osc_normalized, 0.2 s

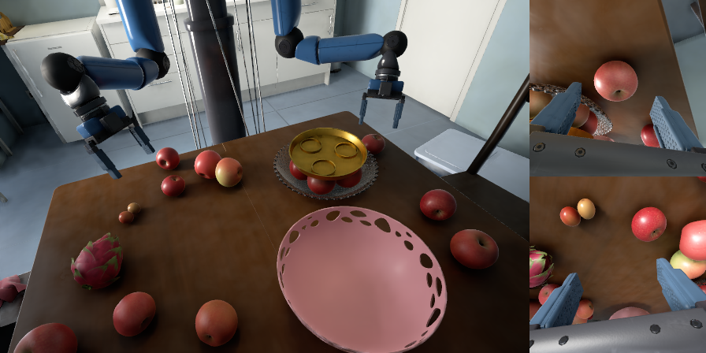R 413 -296 154, 30 30 -90, -71 71 0, 94. L 391 403 86, 40 -30 -87, 59 81 0, 88. Base. Camera 1023 -126 544, -74 18 -65, 29 95 -6

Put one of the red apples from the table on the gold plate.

[0.000, 0.000, 0.000, 0.000, 0.000, 0.000, -1.00, 0.001, 0.001, -0.004, 0.000, 0.000, 0.000, -0.87, 0.000, 0.000, 0.000]
